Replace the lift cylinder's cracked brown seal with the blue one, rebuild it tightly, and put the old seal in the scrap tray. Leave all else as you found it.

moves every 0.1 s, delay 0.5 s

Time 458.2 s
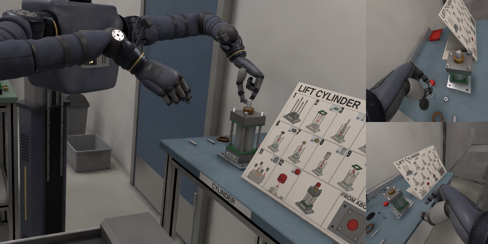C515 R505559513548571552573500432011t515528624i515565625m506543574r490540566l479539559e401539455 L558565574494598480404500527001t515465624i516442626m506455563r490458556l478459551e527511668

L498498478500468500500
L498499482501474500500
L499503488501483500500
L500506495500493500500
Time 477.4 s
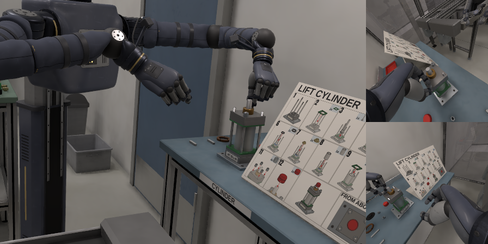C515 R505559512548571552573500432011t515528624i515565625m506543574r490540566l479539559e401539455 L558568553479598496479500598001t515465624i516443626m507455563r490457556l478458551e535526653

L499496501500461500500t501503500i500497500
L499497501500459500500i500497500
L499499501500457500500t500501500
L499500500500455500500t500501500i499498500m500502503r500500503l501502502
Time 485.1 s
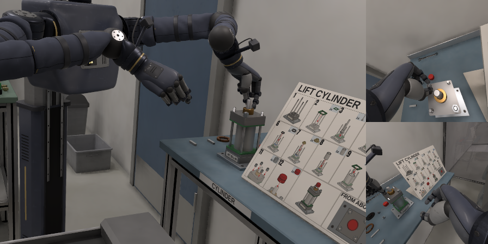C515 R505559512548571552573500432011t515528624i515565625m506543574r490540566l479539559e401539455 L558568553514598484426500433000t515464624i516441625m506456572r490459563l479461557e537514623

L502500501499549500500e492501536
L502500501499543500500m500500497l500499499
L503500501499540500500
L503500500499539500500t501485495m500499498r500499499l500499499
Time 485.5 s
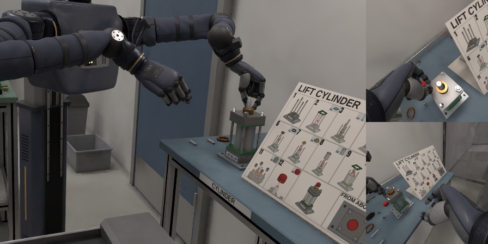C515 R505559512548571552573500432011t515528624i515565625m506543574r490540566l479539559e401539455 L558568553499598480400499501000t516463624i517443625m506456568r491460560l479460554e536516647

L503500500499538500500
L503500499499537500500e505518489
L502500499499531500500r500499499l500499499e506522485
L502500499499517500500
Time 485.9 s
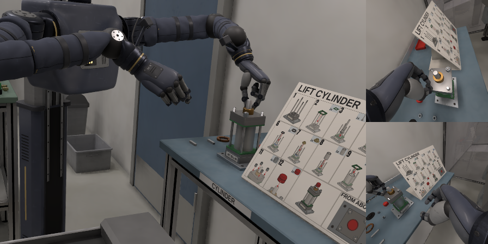C515 R505559512548571552573500432011t515528624i515565625m506543574r490540566l479539559e401539455 L558568553486598485424499565000t516462624i517443625m506456564r490459557l479460552e533518657

hold
L501500500500501500500
hold
hold
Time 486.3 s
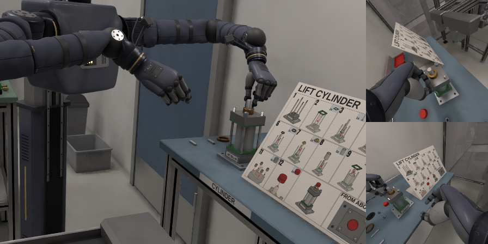C515 R505558512548571552573500432011t515528624i515565625m506543574r490540566l479539559e401539455 L558568553481598493464499593000t517463624i517443624m506455563r490458557l478459551e534522655

L502499500500488501500t500491497i501508498
L502498500500476500500t500498500i500501500
L502497501500467500500t500501500i500499500
L501496501500462500500t500502500i500498500
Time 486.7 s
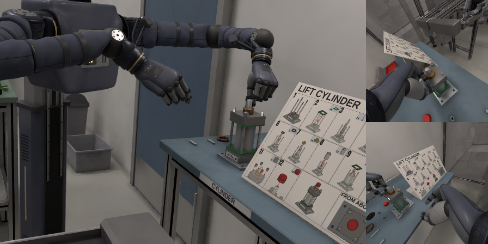C515 R505559512548571552573500432011t515528624i515565625m506543574r490540566l479539559e401539455 L558568553480598496479500598000t517463624i517443624m506455563r490457556l478458550e535526653

L500496501500459500500t500503499i500497499
L499499501500458500500
L499500500500456500500m500500501
L499500500500453500500t499503501i499499501m500501505r500502503l500501501
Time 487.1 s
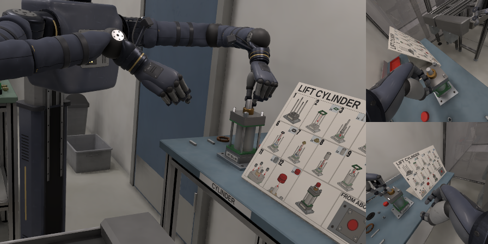C515 R505559512548571552573500432011t515528624i515565625m506543574r490540566l479539559e401539455 L558568553481598491457500590001t517464625i517442625m506455563r490457556l478458550e534523657

L498500500501450500500i498498501m500500506r500502506l501502505
L498501499501450500500t498502500r500501505l501503505e506493453
L498502499501450500500i499499500m500499504r500500503l501501506
L498504499501449501500m500500502r500500502e500493447
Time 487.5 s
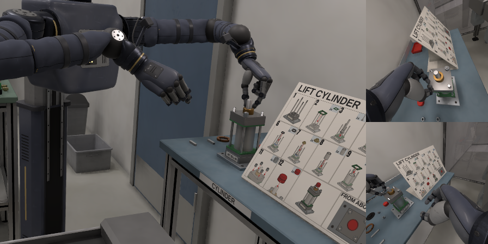C515 R505559512548571552573500432011t515528624i515565625m506543574r490540566l479539559e401539455 L558567554488598483417500556005t517467624i517439624m506455563r490457556l478458550e534520656

L498504499501456501500m500500502r500500502l500500503e495482451
L498502500502475500500m500500502r500500502e495485471
L498500501501491500500m500500502r500500502l500500502
Lm500500502r500500502
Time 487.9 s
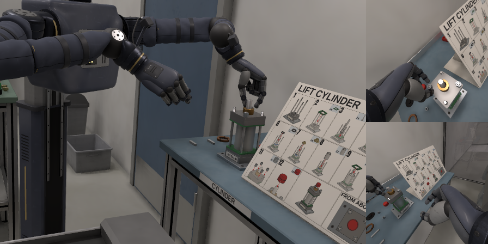C515 R505559512548571552573500432011t515528624i515565625m506543574r490540566l479539559e401539455 L559567553505598479402500478009t516470624i516437625m506455569r490459561l479461555e538518636

hold
Lm500500501r500501501
Lm500501501
L500500499
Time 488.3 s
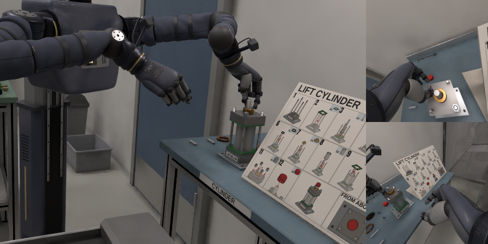C515 R505559512548571552573500432011t515528624i515565625m506543574r490540566l479539559e401539455 L558568553514598484426500433009t515470624i516437625m506456572r490459564l479461559e537513623

Lt500498500i500502500
Lt500496500i500504500m500500501
Li500504500
Lt500496500i500504500
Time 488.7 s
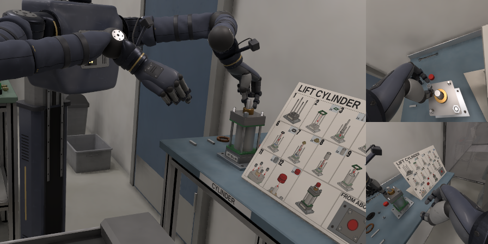C515 R505559512548571552573500432011t515528624i515565625m506543574r490540566l479539559e401539455 L558568554514598484426500433009t515470624i516437625m506456573r490460566l479461560e537513623

Lt500501500i501504500
Lt500499500i500502500
Lt500493498i501507497m500500498r500500499l500500498
Li501507497m500500497r500500497l501500497
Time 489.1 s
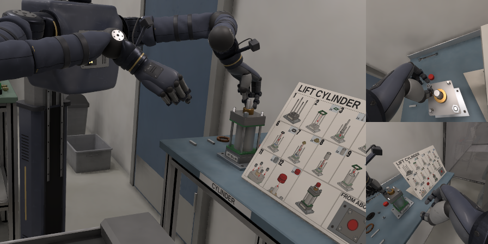C515 R505559512548571552573500432011t515528624i515565625m506543574r490540566l479539559e401539455 L558568553514598484426500433006t515468624i516438625m506457574r490460566l479461560e537513623

L499500500500502500500t500492498i501508498m500500497
L500500500500516500500t501492498m500500497r500500497l501499497
L501500501500534500500i501508498m500500497r500500497
L501501502500547500500i502509497m500500497l500500498e501499549
L501501501500554500500t501492497i502510496m500500497r500500497l500500498
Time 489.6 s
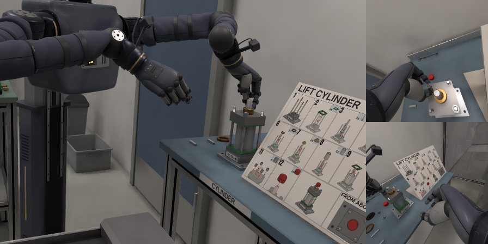C515 R505559512548571552573500432011t515528624i515565625m506543574r490540566l479539559e401539455 L558568553514598484426500433002t515466624i516442625m506456573r490460565l479461558e537513623

L501500500500555500500t500490497i502511496m500500497l500500498
L501501500499553500500t500488496i502513495m500500497r500499497l500499498e493507546
L501500500499548500500t500486496i502514495m500500497l500499498
L501500500499542500500t500485495i502516494m500500497l500499498
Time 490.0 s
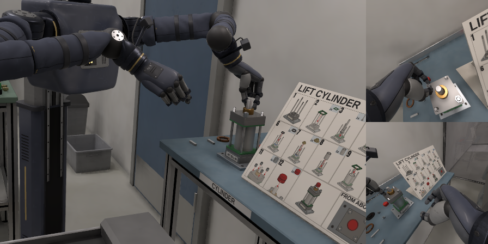C515 R505559512548570552573500432011t515528624i515565625m506543574r490540566l479539559e401539455 L558568553508598481408500462002t516465624i516442626m506456570r490460561l479460555e537513630

L501500499499539501500t500485495r499499499e498506511
L501500499499537501500m500499498l500499499
L501501499499537500500r500499499
L501500499500537500500t500487496i503514495r500499499e505522489
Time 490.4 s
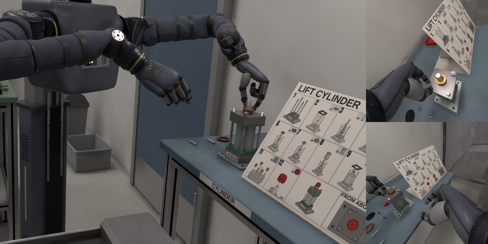C515 R505559512548571552573500432011t515528624i515565625m506543574r490540566l479539559e401539455 L558568553490598482412500547001t516465624i516442625m507456566r490459558l479459553e534516655

L500500499500532500500t500485495i503516494r500498499e506527485
L500501499499518500500t500486495i503515494
Lt500488496i502513495
Lt500486495
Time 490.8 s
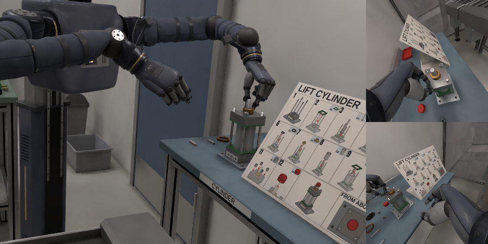C515 R505559512548571552573500432011t515528624i515565625m506543574r490540566l479539559e401539455 L558568553482598489445500584001t516465624i516442625m507455563r490459557l478458551e533518657

Lt499487496
Lt499493498i500507498
L500500500500499500500t499494498i500506498
L500499500500491500500t500497499i500503499
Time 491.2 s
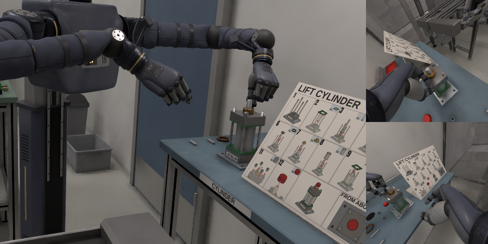C515 R505559512548571552573500432011t515528624i515565625m506543574r490540566l479539559e401539455 L558568553480598495479500598002t516465624i517443625m507455563r490457556l478458551e535526653

L500498500500479500500t501500500i501500500
L500498501501469500500t501501500i501498500
L500497502500463500500t500502500i500497500
L499497501500460500500t500503500i499497500
L499498501500458500500t500502500i500498500
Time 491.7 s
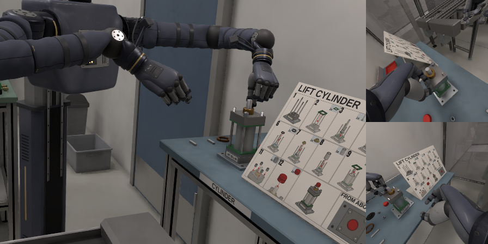C515 R505559512548571552573500432011t515528624i515565625m506543574r490540566l479539559e401539455 L558568553480598495477500597003t515466624i516442625m507455563r490457556l478458551e535526654

L499499500500457500500
L499499500500454500500i500499500m500499503r500501502l500500502
L499500500500451500500i499498500m500502507r500502506l501502505
L498501499501450500500m500501508r500501504l501503505e506492453
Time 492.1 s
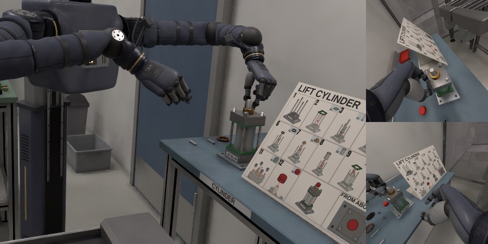C515 R505559512548571552573500432011t515528624i515565625m506543574r490540566l479539559e401539455 L558567554484598487435500576006t515468624i517439625m507455563r490457556l478458551e534522658

L498502499501449500500i499499500m500500503r500503504l501502505
L498503499501449501500m500501504r500502504l500500503e501495446
L498504499501453501500l500500502e496485448
L499502500502471500500m500501504l500500502e495484466
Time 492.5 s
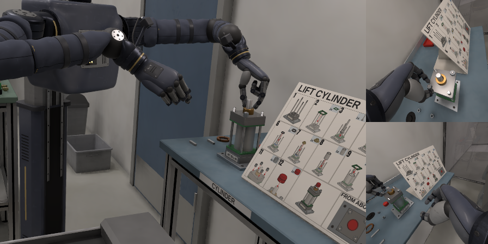C515 R505559512548571552573500432011t515528624i515565625m506543574r490540566l479539559e401539455 L558567554494598480404500528009t515470624i517438625m507455563r490457556l478458551e535520652

L499500501501489500500r500499502
hold
L500500501
hold
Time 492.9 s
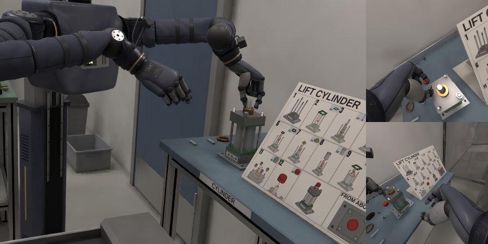C515 R505559512548571552573500432011t515528624i515565625m506543574r490540566l479539559e401539455 L558568553511598481415499447009t515470624i515436626m507457571r490461563l479460558e537515626

hold
hold
hold
hold
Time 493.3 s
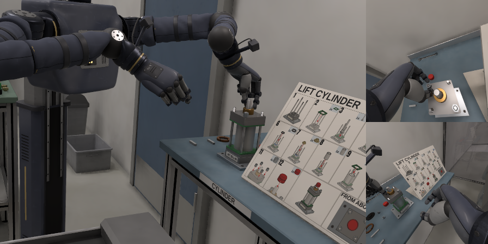C515 R505559512548571552573500432011t515528624i515565625m506543574r490540566l479539559e401539455 L558568553514598484426500433008t515470624i515436626m507457574r490460565l478460559e537514624

Lt499495500i500505500
Lt500495500
Lt500495500i501506500
Lt500495500i501506500
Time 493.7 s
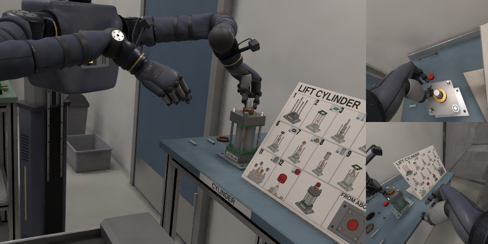C515 R505559512548571552573500432011t515528624i515565625m506543574r490540566l479539559e401539455 L558568553514598484426500433008t515470624i515436626m507457574r490460566l479460560e537514623

Lt501496499i501505499
Lt501490497i502511496m500500498r500500498l500500498
Lt502484494i503516493m500500497r500500497
Lt502483494i503517493m500500497l501500497
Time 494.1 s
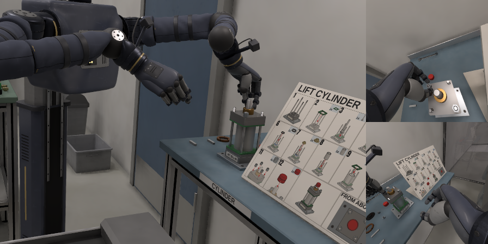C515 R505559512548571552573500432011t515528624i515565625m506543574r490540566l479539559e401539455 L558568553514598484426500433003t515466625i515440626m507457574r490460566l479460560e537514623

L500500500500504500500t502482493i503518493m500500497r500500497
L501500500500521500500i502518493m500500497r500500497l501499498
L502500501500539500500t502483494m500500497l501500498
L502500501500551500500m500500497r500500497l500500498e500500551
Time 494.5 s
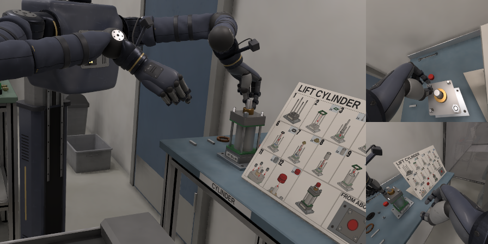C515 R505559512548571552573500432011t515528624i515565625m506543574r490540566l479539559e401539455 L558568553514598484426500433000t515465624i517442626m507457572r490460564l478460558e537514623

L502500501500555500500
L501500500499554500500m500500497r500499497l500500498
L501500500499552500500e493506542
L501500499499547500500m500500497l500499498
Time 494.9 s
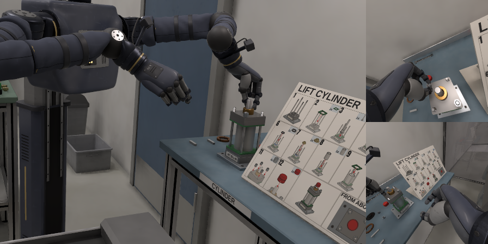C515 R505559512548570552573500432011t515528624i515565625m506543574r490540566l479539559e401539455 L558568553510598482413500450000t514464624i517442626m507457569r490460561l479460556e537514627

L501500499499541500500
L501500499499539501500m500499498r499499499
L501500499499538500500
L500500499499538500500m500498499l500499499
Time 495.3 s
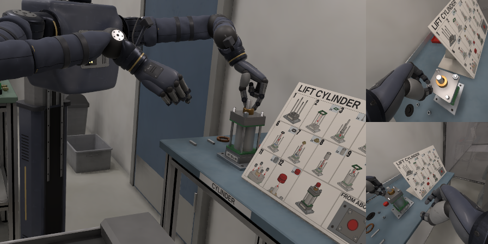C515 R505559512548571552573500432011t515528624i515565625m506543574r490540566l479539559e401539455 L558568553492598482407500537000t515464624i516442625m507457565r490459558l479460553e535516653

L500500498500537500500r500499499e505517486
L500500498500527500500
L499500499499512500500e502510494
L499500500
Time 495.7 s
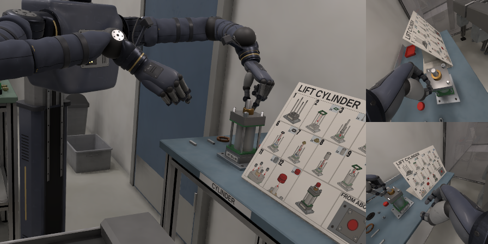C515 R505559512548571552573500432011t515528624i515565625m506543574r490540566l479539559e401539455 L558568553483598488439499579000t515465624i516442625m507456563r490459557l478459552e534519657

hold
hold
hold
hold
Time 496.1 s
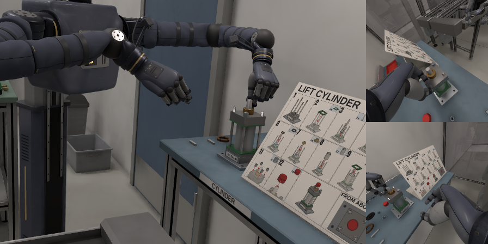C515 R505559512548571552573500432011t515528624i515565625m506543574r490540566l479539559e401539455 L558568553479598496479500598002t516465625i516443625m507455562r490458556l478458551e535525653

hold
L499499500500488500500t501484495i502514495r500499500
L500498501501476500500t500493498i501506498
L499497501501468500500t501500500i500499500r500501500
L499496501500462500500t501502500i500498500r500501500
L499496501500459500500t501503500i500498500
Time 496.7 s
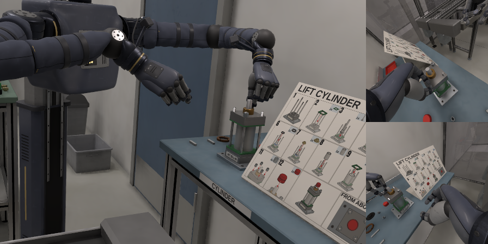C515 R505559512548571552573500432011t515528624i515565625m506543574r490540566l479539559e401539455 L558568553479598495479500598002t516465624i516443625m507454562r490458556l478458551e535526653

L499498501500458500500t501504500i500497500
L499500500500456500500t500504500i499496500m500502503r500500503l500501503
L500500500500453500500m500501503r500501503
L499500500501450500500t499500500m499500506r500501507l501502506
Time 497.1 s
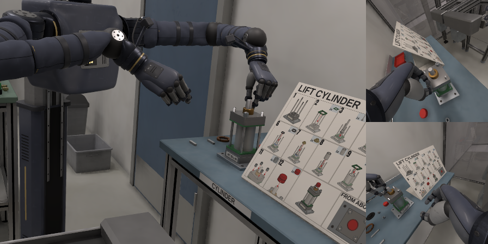C515 R505559512548571552573500432011t515528624i515565625m506543574r490540566l479539559e401539455 L558568553482598489445499583004t515466625i516441626m507454562r490458556l478458551e534522657

L498501500501450500500m499500504l500501503
L498502499501450500500m500502505l500500503
L499503499501449500500m500502504r500500502l500500502e500495444
L498504499501455500500m500501504r500500502e496487451
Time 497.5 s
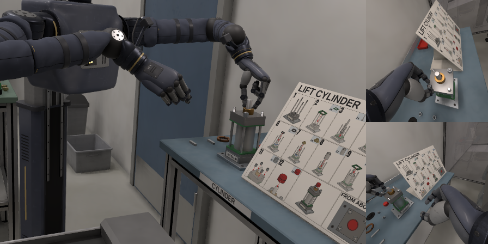C515 R505559512548571552573500432011t515528624i515565625m506543574r490540566l479539559e401539455 L558567553491598481409499541009t516470625i516438626m507455563r490458557l478459552e534519654

L498502500501475500500
L499500500501492501500r500500502l501500501
Lm500499502
hold
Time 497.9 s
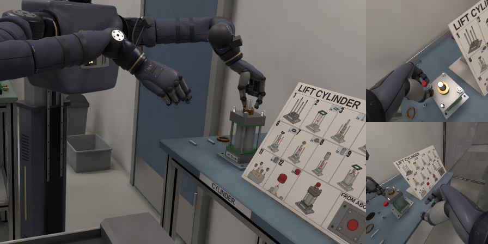C515 R505559512548571552573500432011t515528624i515565625m506543574r490540566l479539559e401539455 L558567553506598479405500469009t515470625i515436626m506456569r490459563l478460557e538518636

Ll500501501
hold
hold
L500500501
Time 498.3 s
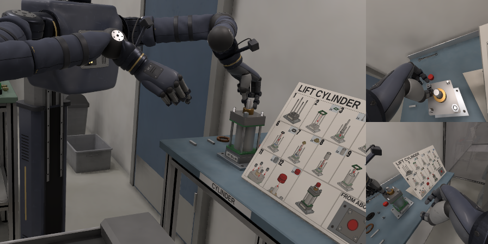C515 R505559512548571552573500432011t515528624i515565625m506543574r490540566l479539559e401539455 L558568553514598484426500433009t515470625i515436626m506458573r490459566l479460559e537515623

hold
hold
Lt500497500i500503500
Lt500494500i501507500
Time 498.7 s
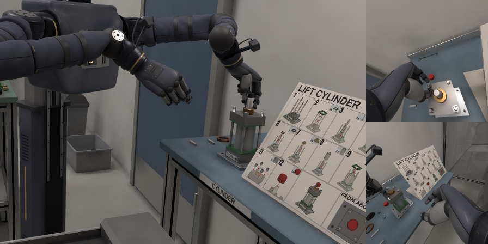C515 R505559512548571552573500432011t515528624i515565625m506543574r490540566l479539559e401539455 L558568553514598484426500433009t515470625i515436626m506457574r490459566l479461560e537515623

Lt500494500
Lt500494500i501507500
Lt500497499i501504499
Lt501491496i502510496m500500498r500500498l500499499
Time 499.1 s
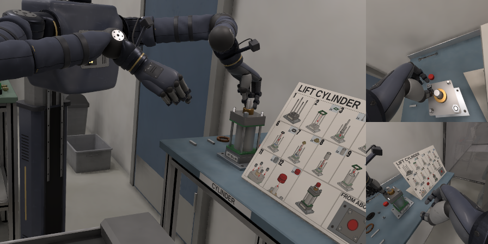C515 R505559512548571552573500432011t515528624i515565625m506543574r490540566l479539559e401539455 L558568553513598484426500433008t515470625i515436626m506457574r490459566l479461560e537515623

Lt502485494i503516493m500500497r500500497l501500497
Lt502482493i503519492m500500497
Li502518493m500500497r500500497l501499497
L500499500500514500500m500500497r500500497l501500497
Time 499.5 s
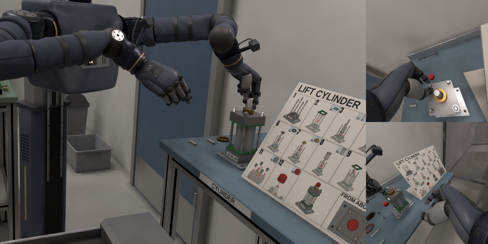C515 R505559512548571552573500432011t515528624i515565625m506543574r490540566l479539559e401539455 L558568553513598484426500433002t515466625i516440627m506457574r490459566l479461560e537515623

L501500500500533500500m500500497r500500497l501500498
L501500501499547500500m500500497r500500497l500500498e501499548
L501500501499554500500
L501500501500555500500m500500497r500499497l500500498
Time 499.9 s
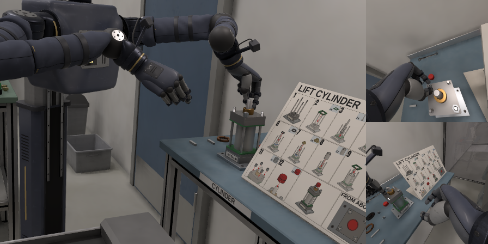C515 R505559512548571552573500432011t515528624i515565625m506543574r490540566l479539559e401539455 L558568553513598484426500433000t515465624i516442625m506456571r490459563l479461557e537515623

L501501500500553500500e493505545
L501500499499549500500t502483494m500500497r499499498l500499498
L501500499499543500500e495505523
L501501499499539500500
